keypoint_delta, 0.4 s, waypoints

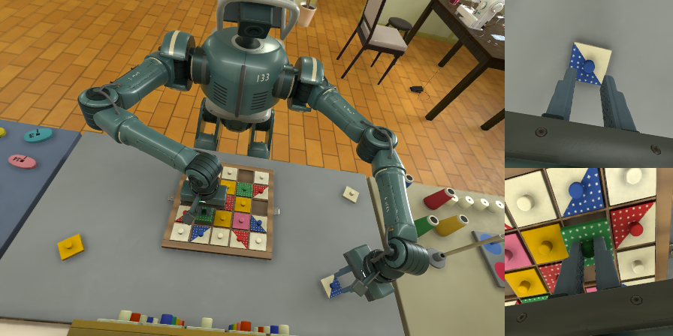R -36 645 288, 0 100 -1, -100 0 7, 13. L 348 643 111, -17 98 -7, -34 1 94, 28. Base. Camera 704, 13 81 57, 99 -16 0

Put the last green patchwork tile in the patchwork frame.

R499522498488500503514500502 L494531497501499501501500501 B500500500
